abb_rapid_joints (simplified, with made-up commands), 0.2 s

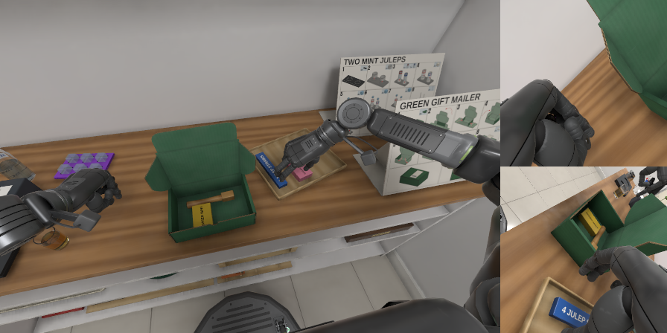R joints 69 64 -74 103 111 -62 -75, 427 -224 910, 20 6 -98, -19 98 2, 71, tips 15 4 124, 24 90 125, 7 90 126, -10 40 66, -22 39 60. L joints 45 78 -57 135 34 -50 56, 421 251 941, 25 -7 -96, -93 25 -26, 0, tips 21 -44 80, 18 -48 124, 6 -44 74, -10 -40 66, -22 -39 60. Torso joints 298. Base. Head -12 48. Camera 85 -16 1385, 63 -14 -77, -21 -98 1
T_ROB_R: MoveAbsJ [68.7,63.5,-73.7,103.3,110.8,-62.3,-74.9], v10, fine, tool0;
T_ROB_R: g_MoveTo 71.5;
T_ROB_R: Set_thumb [14.7,3.6,124.3];
T_ROB_R: Set_index [24.2,90.2,125.3];
T_ROB_R: Set_middle [6.6,89.9,125.7];
T_ROB_R: Set_ring [-10.1,40.5,66.0];
T_ROB_R: Set_little [-21.7,38.8,59.6];
T_ROB_L: MoveAbsJ [45.1,77.7,-56.8,134.7,33.5,-50.3,55.7], v10, fine, tool0;
T_ROB_L: g_MoveTo 0.0;
T_ROB_L: Set_thumb [21.4,-44.3,80.1];
T_ROB_L: Set_index [17.6,-47.5,124.5];
T_ROB_L: Set_middle [5.8,-43.9,74.3];
T_ROB_L: Set_ring [-9.9,-40.3,65.9];
T_ROB_L: Set_little [-22.3,-38.6,60.1];
Set_torso [298.2];
Set_base [0.0,0.0,0.0];
Set_head [-11.9,48.0];

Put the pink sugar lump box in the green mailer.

T_ROB_R: MoveAbsJ [70.5,57.6,-74.3,85.9,114.7,-71.7,-86.2], v400, fine, tool0;
T_ROB_R: g_MoveTo 71.9;
T_ROB_R: Set_thumb [14.8,3.2,124.3];
T_ROB_R: Set_index [24.2,90.4,125.3];
T_ROB_R: Set_middle [6.6,90.1,125.7];
T_ROB_R: Set_ring [-10.1,40.5,65.5];
T_ROB_R: Set_little [-21.1,38.8,59.0];
T_ROB_L: Set_thumb [21.4,-44.5,80.1];
T_ROB_L: Set_index [16.8,-48.4,124.3];
T_ROB_L: Set_middle [5.8,-43.9,74.2];
T_ROB_L: Set_ring [-9.9,-40.3,65.8];
T_ROB_L: Set_little [-22.4,-38.2,60.5];
Set_base [-0.1,0.1,0.0];
